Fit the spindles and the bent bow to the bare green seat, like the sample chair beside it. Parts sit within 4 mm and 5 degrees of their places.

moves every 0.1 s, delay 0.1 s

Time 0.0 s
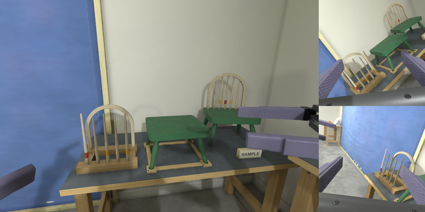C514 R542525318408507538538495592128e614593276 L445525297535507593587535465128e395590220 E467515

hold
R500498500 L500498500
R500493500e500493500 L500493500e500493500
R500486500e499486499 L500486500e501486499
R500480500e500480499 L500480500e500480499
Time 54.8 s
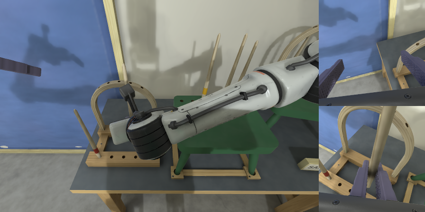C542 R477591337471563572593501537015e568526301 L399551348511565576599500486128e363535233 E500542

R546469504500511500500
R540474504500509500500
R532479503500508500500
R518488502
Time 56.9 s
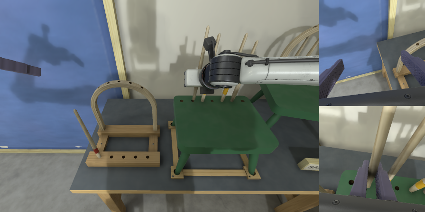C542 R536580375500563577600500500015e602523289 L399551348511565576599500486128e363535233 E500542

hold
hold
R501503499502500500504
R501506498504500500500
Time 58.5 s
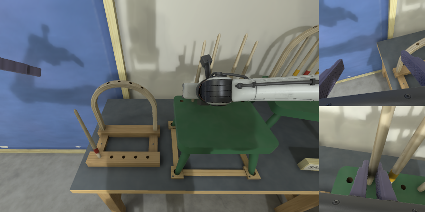C542 R536590376500559581600500500015e601528291 L399551348511565576599500486128e363535233 E500542

R499502500
hold
hold
R500500499500500500510
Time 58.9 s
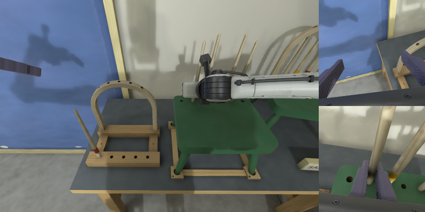C542 R536591376500562579600500499015e601528291 L399551348511565576599500486128e363535233 E500542

R500500499500500500509
hold
hold
hold
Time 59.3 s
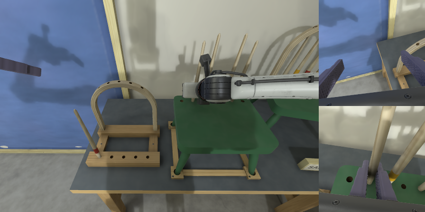C542 R536591376501562579600500499015e601528291 L399551348511565576599500486128e363535233 E500542

R500500500
R500499499
R500494492
R500488483
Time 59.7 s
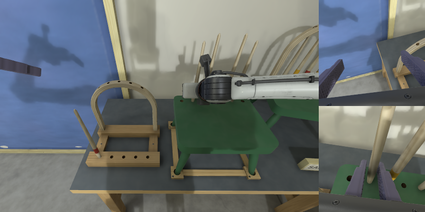C542 R536591375500562579600500500024e601528291 L399551348511565576599500486128e363535233 E500542

R500483474
R498479468500500500512
R490481465500497500500
R481486465500494500500
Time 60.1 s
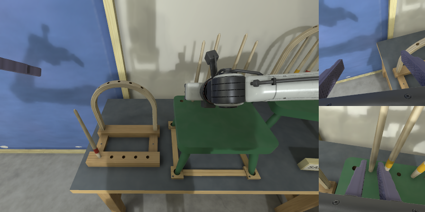C542 R536584364500562579600500500024e605524288 L399551348511565576599500486128e363535233 E500542

R469494467499489500500
R459500470499485500500
R454504471500484500500e484498509
R453505471500484500500e482497510
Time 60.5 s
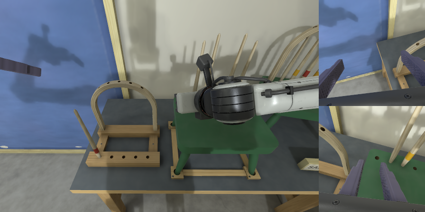C542 R520581348485562577598500519036e604522288 L399551348511565576599500486128e363535233 E500542

R453504471500483500500
R453504471500483500500
R453507472500483500500
R453510473500483500500
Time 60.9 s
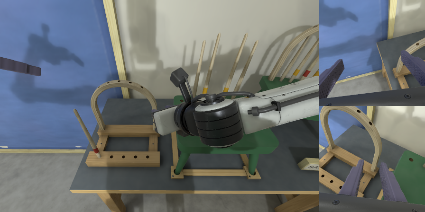C542 R500583335467562571591500542036e596521292 L399550348511565576599500486128e363535233 E500542

R455513476500483500500
R456517480500483501500
R457523484500486501500
R458528487500489500500
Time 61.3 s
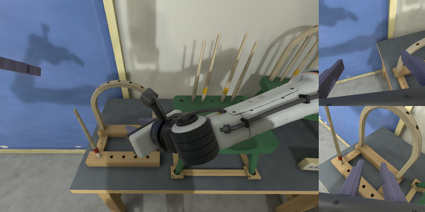C542 R479589325450562561577500564036e585525297 L399550348511565576599500486128e363535233 E500542

R460532491500491500500
R463536495500492500500
R466538499500492501500
R469540503500493501500
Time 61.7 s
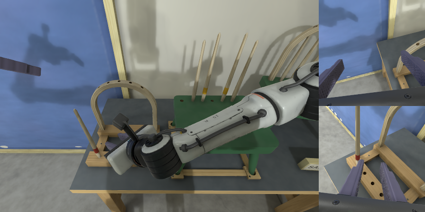C542 R462604322442562554568499574036e571536302 L399551348511565576599500486128e363535233 E500542

R470540504500493500500
R472538503500493500500
R478531503500495500500
R485522503500497500500
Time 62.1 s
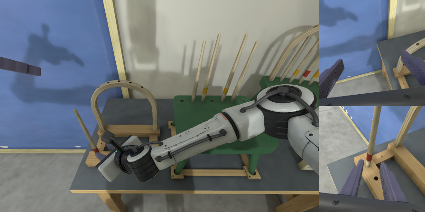C542 R449621323437561547559500580036e561548301 L399551348511565576599500486128e363535233 E500542

R492511501
R498504500
hold
hold
hold
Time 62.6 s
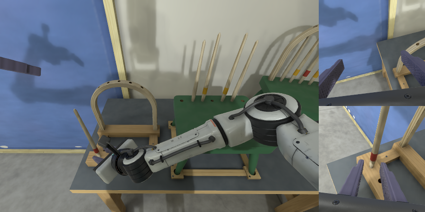C542 R446625324436561546558500581036e556552301 L399551348511565576599500486128e363535233 E500542

R492505507
R484510513
R480513515
R479513515
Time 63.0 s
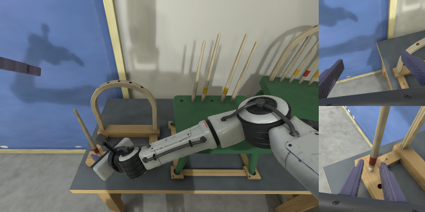C542 R441628327436561546558500581036e553553300 L399551348511565576599500486128e363535233 E500542

R482510513
R486508510
R493505506
R498501502500499500500
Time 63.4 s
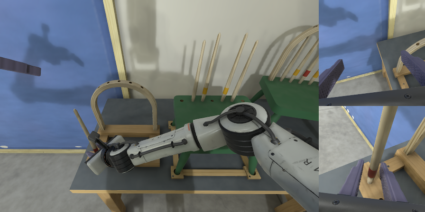C542 R434633333436561546558500581036e544556298 L399551348511565576599500486128e363535233 E500542

hold
R501500500500500500464
R500500500
hold
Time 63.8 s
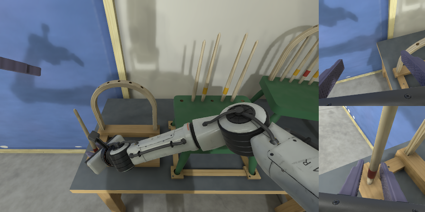C542 R434633333436562545557500582036e543556298 L399551348511565576599500486128e363535233 E500542

hold
hold
hold
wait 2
R500488500
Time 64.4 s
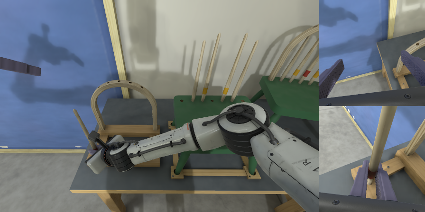C542 R433633333436562545558500582015e543556298 L399551348511565576599500486128e363535233 E500542

R500475500
R501467499
R502463500
R512460501500503500500
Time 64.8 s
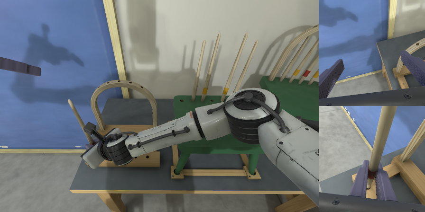C542 R434621333436561546558500582015e545549299 L399551348511565576599500486128e363535233 E500542

R523459502500506500500
R535464504500509500500
R544470505500512500500
R548473505500513500500
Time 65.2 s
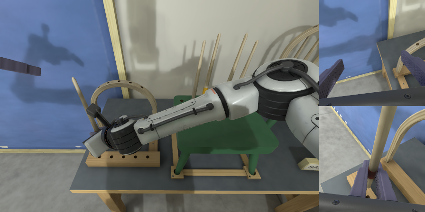C542 R446605334441561552566500575015e553535302 L399551348511565576599500486128e363535233 E500542

R548474506500513500500
R548474506500513500500
R549474505500513500500
R549474505499513500500
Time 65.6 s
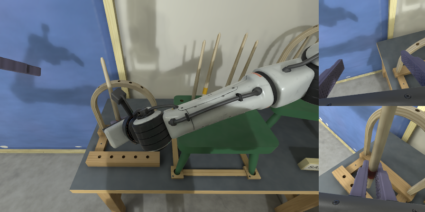C542 R467593336452561563579500561015e568527301 L399551348511565576599500486128e363535233 E500542

R549474505499513500500
R549474505500513499500
R548474505500513499500
R542477504500511500500
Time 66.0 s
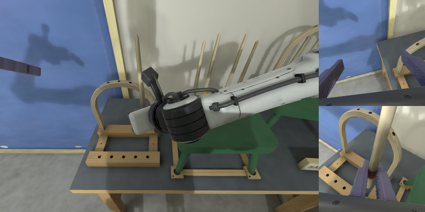C542 R486582337463561570588500547015e583519297 L399551348511565576599500486128e363535233 E500542

R533483503500509500500
R519491502
R506497501500502500500
hold
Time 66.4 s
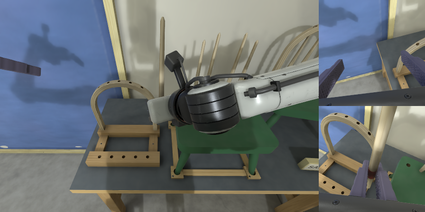C542 R500575338471561574593500536015e592514292 L399551348511565576599500486128e363535233 E500542

hold
R513500505500503500500
R528501511500505500500
R539501514500507500500
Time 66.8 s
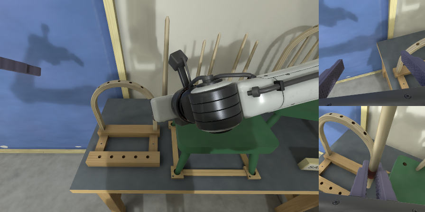C542 R504575340474561575595500532015e593514292 L399551348511565576599500486128e364535233 E500542

R545502516500508499500
R547501517500509499500
R547501517500509500500
R547502517500509500500e525503481
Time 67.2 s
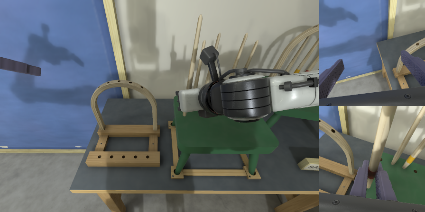C542 R521575346482561577597500522015e606516285 L399551348511565576599500486128e363535233 E500542

R548501518500509500500e523501480
R547501518500509500500
R545502520500509500500
R538504525500508499500
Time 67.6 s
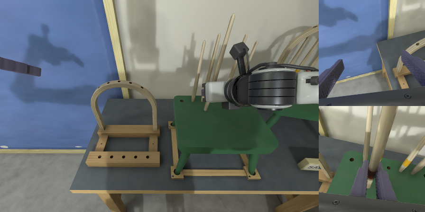C542 R542576354493562578600500509015e617518276 L399551348511565576599500486128e363535233 E500542

R529505529500507499500
R518506532
R509507532
R504507527
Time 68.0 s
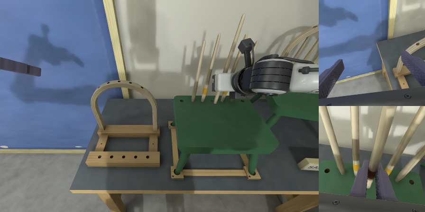C542 R556579368501562579600500499015e618521275 L399551348511565576599500486128e363535233 E500542

R501504520
R499502511
hold
hold
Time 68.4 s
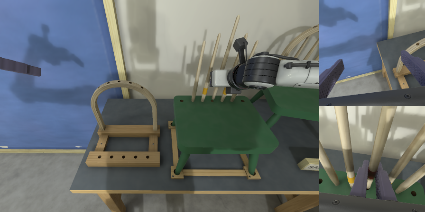C542 R557581376501562579600500499015e615522278 L399551348511565576599500486128e363535233 E500542

hold
R500504500500500500504
R500508500
R499510500
R499510500
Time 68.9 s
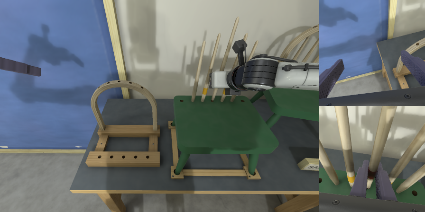C542 R557582376501562579600500500015e615523279 L399551348511565576599500486128e363535233 E500542

R500511500
R500514500
R500515500500500501500
R500513500
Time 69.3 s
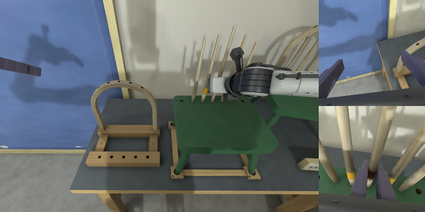C542 R557587376501562579600500500015e615525280 L399551348511565576599500486128e363535233 E500542

R500508500
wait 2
R499501500500500500510
R499501500500500500509
hold
